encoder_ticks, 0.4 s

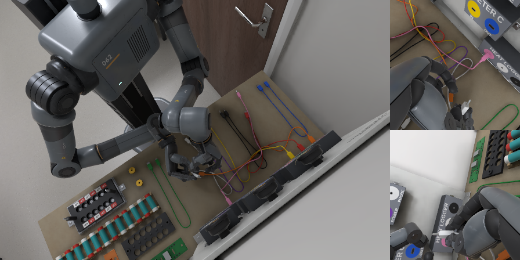R joints -2 40 -56 120 -60 -85 -154, 469 -172 125, 99 15 5, 16 -90 -40, 0, tips 16 36 123, 24 54 126, 6 48 122, -14 43 56. L joints 36 -6 -42 103 18 -111 126, 484 -151 155, -8 -69 -72, -51 -59 62, 12, tips 17 -27 107, 26 -66 109, 6 -44 75, -13 -40 66. Torso joints 661. Base. Camera 587 -229 911, -25 23 -94, 82 56 -8
2020,2499,1407,3409,1364,1083,296,0,16,36,123,24,54,126,6,48,122,-14,43,56,2458,1985,1568,3219,2250,783,3476,12,17,-27,107,26,-66,109,6,-44,75,-13,-40,66,661,0,0,2048

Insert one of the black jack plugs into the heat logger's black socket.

1966,2524,1464,3478,1507,1179,371,0,20,63,112,22,35,118,6,38,117,-13,43,56,2363,2114,1535,3366,2216,840,3450,12,17,-27,107,26,-66,109,6,-44,74,-13,-40,67,661,0,0,2048
